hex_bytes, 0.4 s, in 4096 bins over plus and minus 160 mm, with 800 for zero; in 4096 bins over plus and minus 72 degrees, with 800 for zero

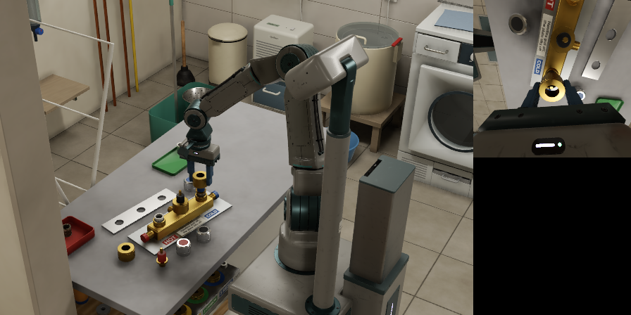R -105 1272 1817, 1 100 0, -92 1 40, 46. Base. Camera 1387, 0 55 84, 100 0 0

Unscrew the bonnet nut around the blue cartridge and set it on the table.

6A67896B1800801C0FAB1800800800
